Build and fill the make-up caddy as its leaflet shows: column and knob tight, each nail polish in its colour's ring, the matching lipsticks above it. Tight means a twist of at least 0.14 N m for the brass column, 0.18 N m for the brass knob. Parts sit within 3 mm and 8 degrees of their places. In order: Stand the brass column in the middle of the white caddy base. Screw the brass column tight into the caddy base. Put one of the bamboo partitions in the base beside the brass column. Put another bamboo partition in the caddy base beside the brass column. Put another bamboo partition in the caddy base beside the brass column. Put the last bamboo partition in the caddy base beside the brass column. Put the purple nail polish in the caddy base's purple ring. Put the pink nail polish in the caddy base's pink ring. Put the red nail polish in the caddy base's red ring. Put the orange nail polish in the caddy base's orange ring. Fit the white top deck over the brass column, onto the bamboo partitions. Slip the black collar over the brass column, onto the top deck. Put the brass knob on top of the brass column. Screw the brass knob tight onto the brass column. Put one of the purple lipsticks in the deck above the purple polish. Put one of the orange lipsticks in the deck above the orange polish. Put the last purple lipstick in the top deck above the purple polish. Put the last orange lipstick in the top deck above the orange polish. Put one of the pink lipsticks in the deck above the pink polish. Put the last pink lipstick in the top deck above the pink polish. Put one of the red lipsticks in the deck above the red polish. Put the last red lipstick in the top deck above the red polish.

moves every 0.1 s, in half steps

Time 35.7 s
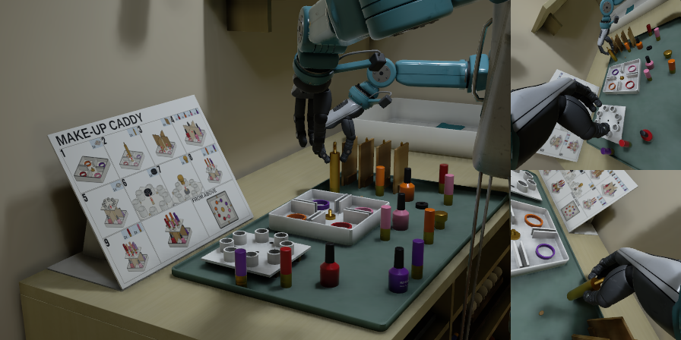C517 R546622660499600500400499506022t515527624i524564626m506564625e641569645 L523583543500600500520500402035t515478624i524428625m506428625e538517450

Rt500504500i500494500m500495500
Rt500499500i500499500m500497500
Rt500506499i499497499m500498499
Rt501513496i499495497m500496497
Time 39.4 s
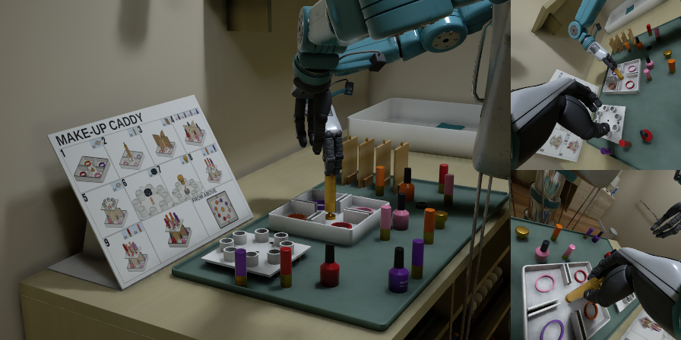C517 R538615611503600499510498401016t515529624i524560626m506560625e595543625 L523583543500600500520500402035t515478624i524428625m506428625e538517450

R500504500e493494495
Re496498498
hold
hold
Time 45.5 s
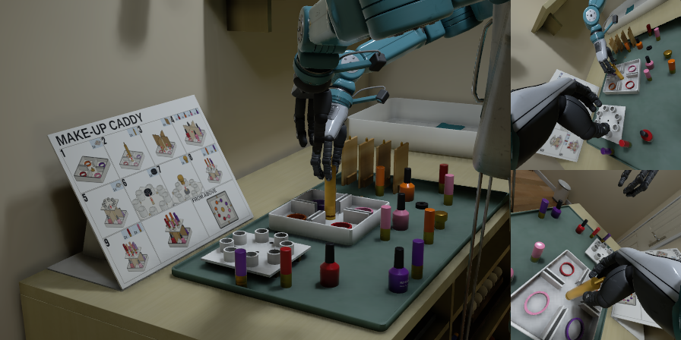C517 R538616611500600500451500413028t515525624i523569626m506569625e611542651 L523583543500600500520500402035t515478624i524428625m506428625e538517450

R500502500501412499500
R499500499500418500500
R500498497500436500500
R500498500501464501500
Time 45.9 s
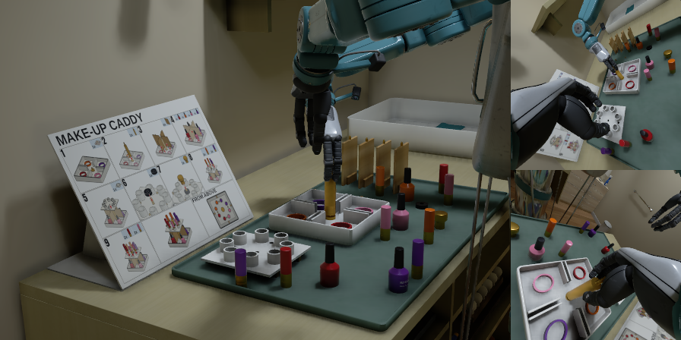C517 R538616611500600499505499400028t515525624i523569626m506569625e598542633 L522583543500600500520500402035t515478624i524428625m506428625e538517450

R499498501503486500500
R500500503
hold
Rt500503500i500496500m500497500
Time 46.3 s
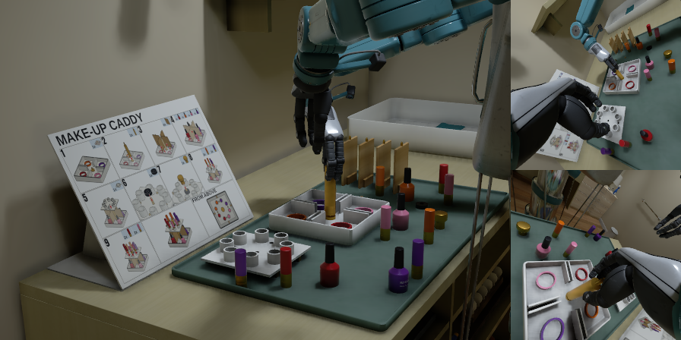C517 R538616611500600500511500401028t515525624i523569626m506569625e596542629 L523583543500600500520500402035t515478624i524428625m506428625e538517450

Rt500505500i500494500m500495500
R499500501500502500500t500505500i500494500m500495500
Rt500505500i500494500m500495500
R500500500500502500500t500499500i500498500m500495500
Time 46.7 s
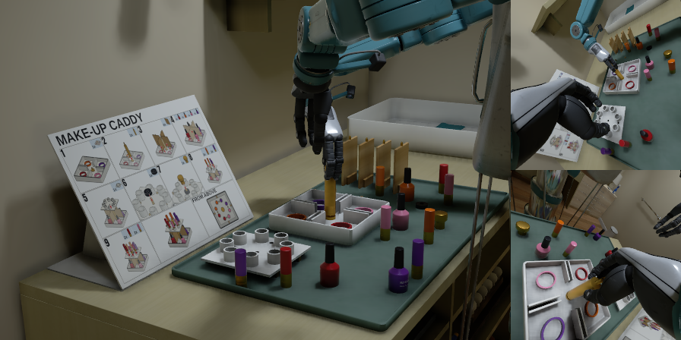C517 R538616611500600500511500401019t515529625i524563626m506564626e596542629 L523583543500600500520500402035t515478624i524428625m506428625e538517450

Rm500495500
Rt501506499i500496499m500499499
Rt501513497i499493498m500497498
R499502501500506500500t501515496
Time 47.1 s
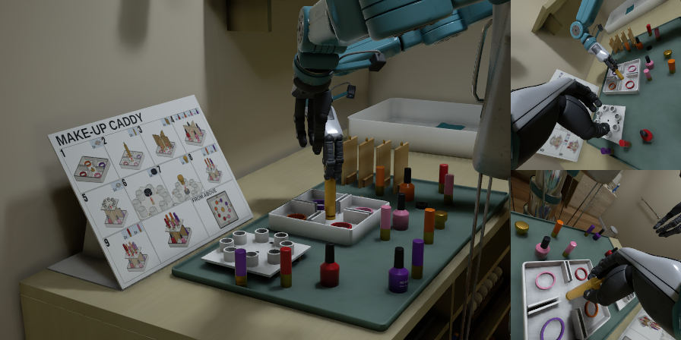C517 R538616611500600500510500401018t515529625i524562626m506562625e596542630 L523583543500600500520500402035t515478624i524428625m506428625e538517450

R499502501500526500500i499492498m500495498
R500500500500548500500
R500502500501566501500t502514496i498491497m500494497e562506584
R500502500501580501500t502515496i498490497m500493497
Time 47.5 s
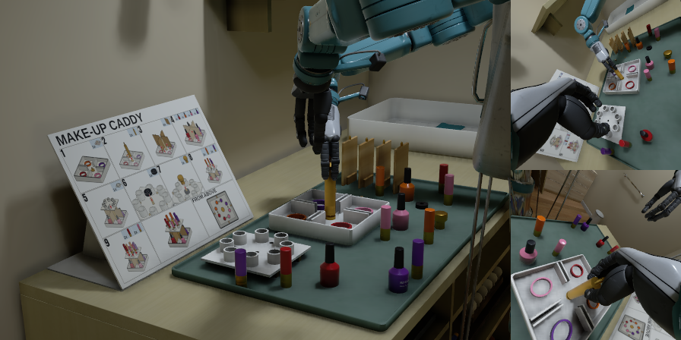C517 R538616611500600501478501402016t514530624i525562626m506562625e605543643 L523583543500600500520500402035t515478624i524428625m506428625e538517450

R501500501499586501500t503517495
R500500503499580501500
R500502500499570501500
R501502499497564500500e525500521
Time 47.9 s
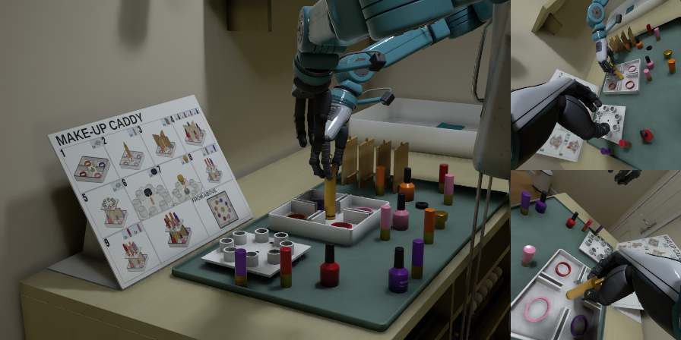C517 R538616611500600501428501431016t514531624i525561626m507561625e614540655 L523583543500600500520500402035t515478624i524428625m506428625e538517450

R501502499497566500500e531530507
R501502499500570500500
R499502499500574500500
R499502499500582500500
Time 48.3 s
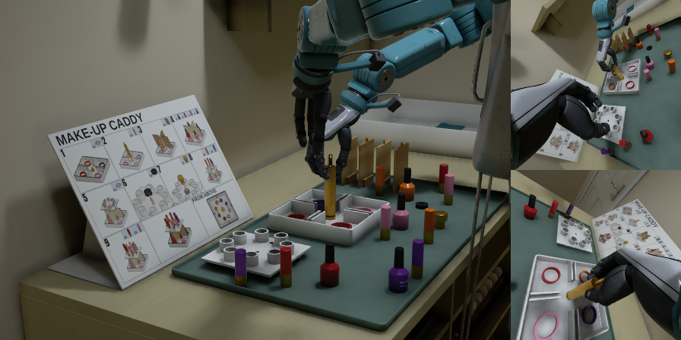C517 R538616611500600500405500468016t513531624i525561626m507562625e620548655 L523583543500600500520500402035t515478624i524428625m506428625e538517450

R499502499500598500500t506517495
R499502499500612500500
R499502499500618500500e468546421
R497500500501620501500
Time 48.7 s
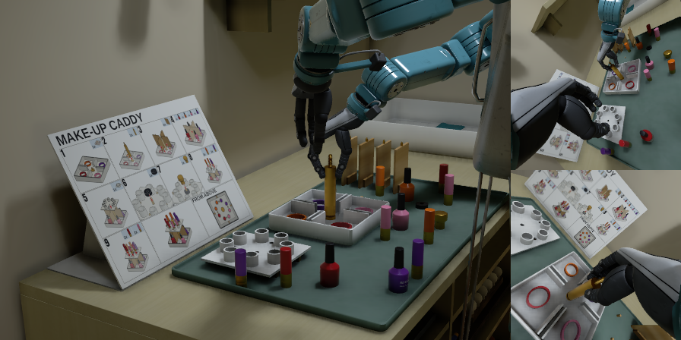C517 R538616611500600499413500550016t514530624i525561626m507561625e619560642 L523583543500600500520500402035t515478624i524428625m506428625e538517450

R497500500503620500500e442520399
R499502499501620499500e432496400
R499502499500618497500e420462411
R499502499500614497500e417438419
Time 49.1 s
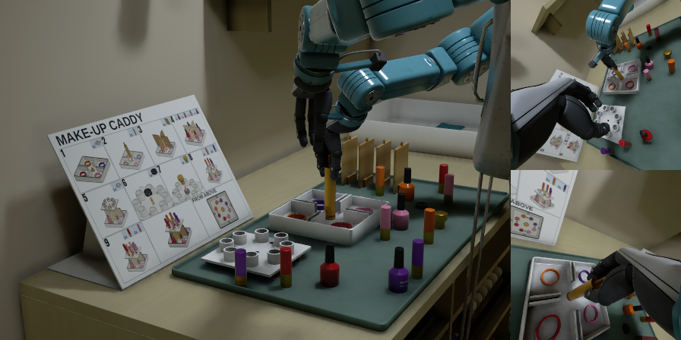C517 R538616611499600499473500596016t514530624i525560626m507561625e606559623 L523583543500600500520500402035t515478624i524428625m506428625e538517450

R499500499501596499500e429438427
R499500499501570499500e450448440
R500500500500538497500t508518495
hold
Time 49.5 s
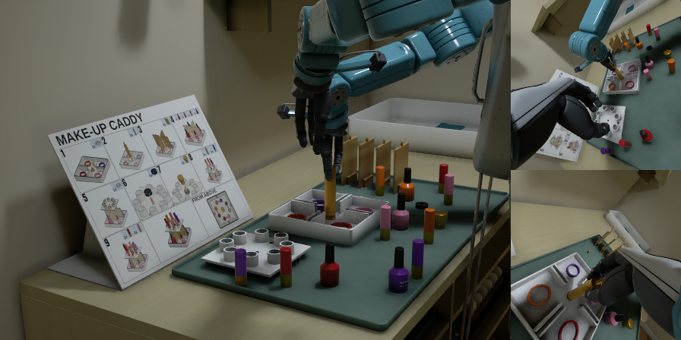C517 R538616611499600500535500594016t513530624i525561626m507562625e595549611 L523583543500600500520500402035t515478624i524428625m506428625e538517450

hold
Rt507517495
Rt503508498i499495499m500497499
Rt499500500i500501500m500501500
Rt500499500e496492501
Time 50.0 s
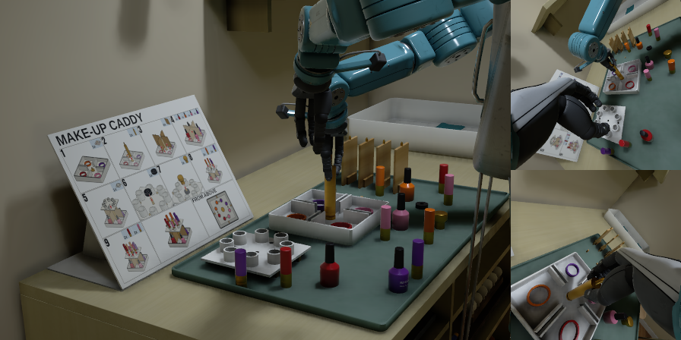C517 R538616611499600500536500593017t514530625i525562626m507562625e595549610 L523583543500600500520500402035t515478624i524428625m506428625e538517450

R499500501500494500500t500498500i500502500m500502500
R499500501500470500500t501498500i500502500m500502500
R500500500499444499500t501497500i500504500m500503500e519508562
R503502500500420497500t501496500i499506500m500505500
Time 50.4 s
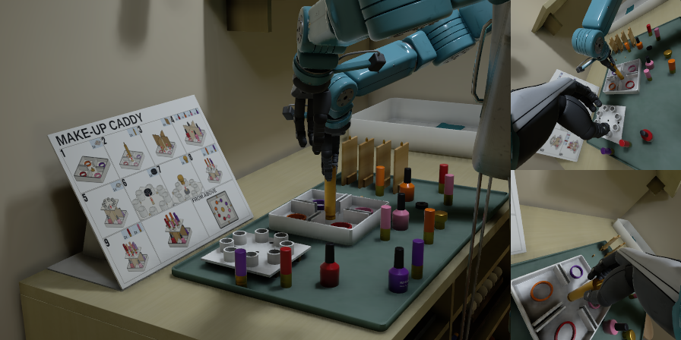C517 R537616611499600501521500598022t514527625i525564626m507565625e597550618 L522583543500600500520500402035t515478624i524428625m506428625e538517450

R503500500500404497500t501498500
R501500499499396499500i499503500m500502500
R501500499499396499500i500500499
R501500499500396500500
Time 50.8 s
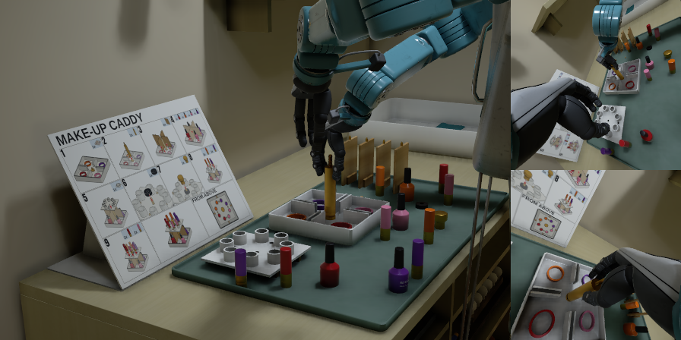C517 R538616611500600500443500582029t515525625i524569626m507569625e604548638 L523583543500600500520500402035t515478624i524428625m506428625e538517450

R500500500500396500500e535462579
R500500500499396499500
R500500500499396499500e526450558
R499500499499394499500
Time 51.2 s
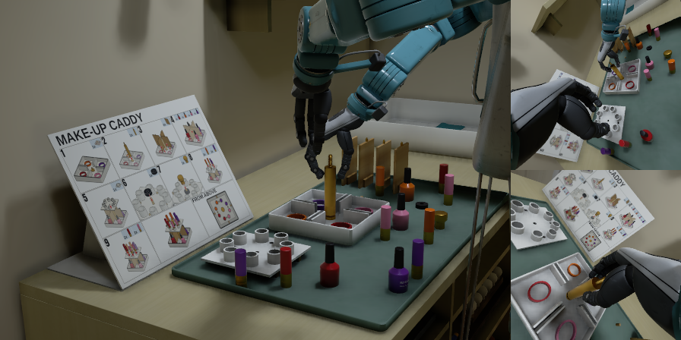C517 R538617611500600501402500518028t515525625i524568625m507569625e611539653 L523583543500600500520500402035t515478624i524428625m506428625e538517450

R499498499497400500500e486422524
R496496501497434500500
R493496504499468501500
R497498500500484500500
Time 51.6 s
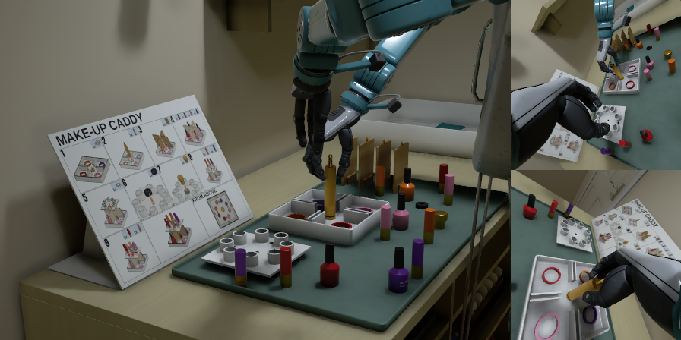C517 R538616611500600501406500467028t515525625i524568625m507569625e608527655 L522583543500600500520500402035t515478624i524428625m506428625e538517450

R499500501499486499500
R499500501499486499500
R499500499500486500500
R500498500500486500500
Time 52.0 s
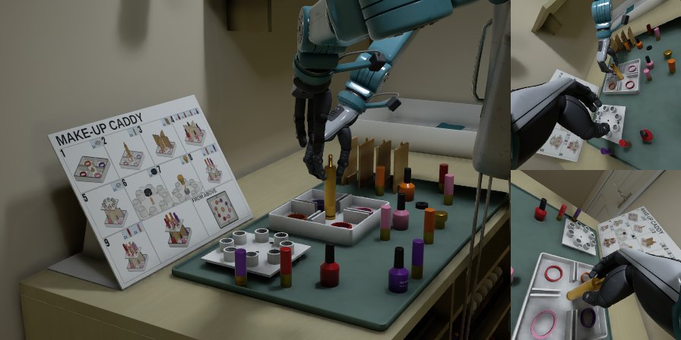C517 R538617611500600500410500457028t515525625i524568625m507569625e605523654 L523583543500600500520500402035t515478624i524428625m506428625e538517450

R500500500500486500500
R500500500500486500500
R497498500499486501500
R493498501500486503500
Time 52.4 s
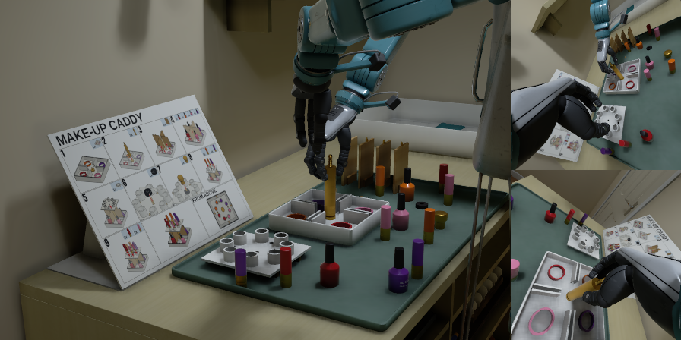C517 R538616611499600500415499447028t515525625i524568625m507569625e600516649 L523583543500600500520500402035t515478624i524428625m506428625e538517450

R499500501500486500500e473474468
R501498499500486500500e489486485
R504500499500484497500e499504499
R501500499500460497500
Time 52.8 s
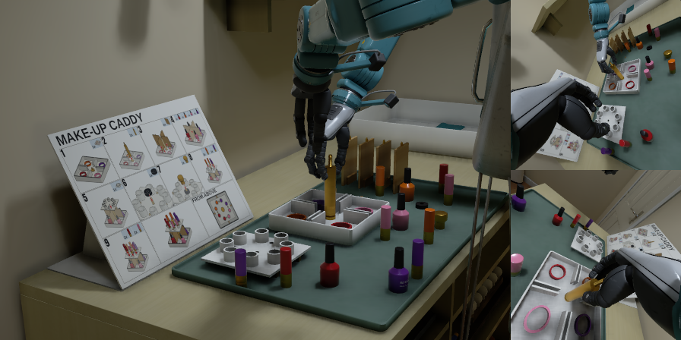C517 R537616611498600500420499440029t515525625i524568625m507569625e597513646 L522583543500600500520500402035t515478624i524428625m506428625e538517450

R501502499501422499500e499540493
R500502500501402499500e502568487
R501502504503400500500e491584467
R501502504500410500500e484582441
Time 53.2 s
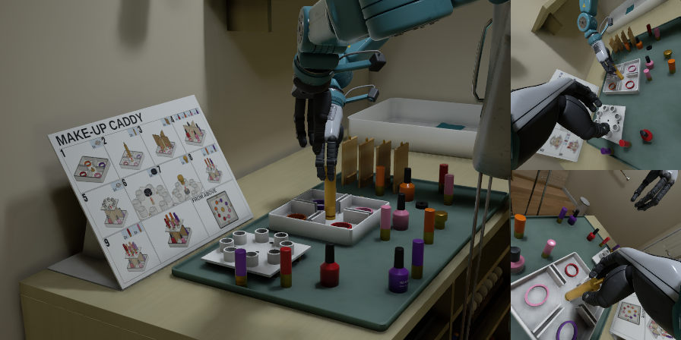C517 R537616611499600500475500403029t515525625i524568625m507569625e597526642 L523583543500600500520500402035t515478624i524428625m506428625e538517450

R500502503501428499500
R501502499501454499500e481550430
R502498496500480500500
hold
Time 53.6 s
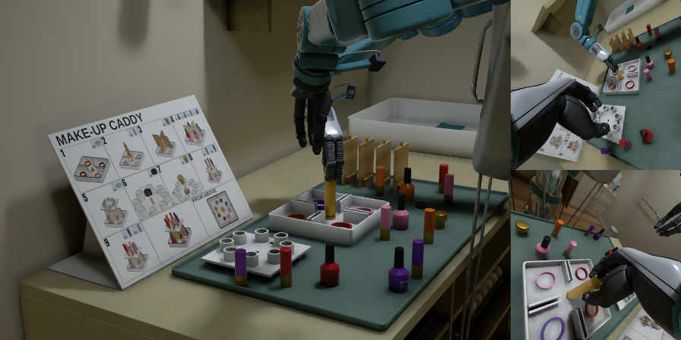C517 R538616611500600500511500401029t515525625i524568625m507569625e594536630 L523583543500600500520500402035t515478624i524428625m506428625e538517450

hold
hold
hold
R499500499
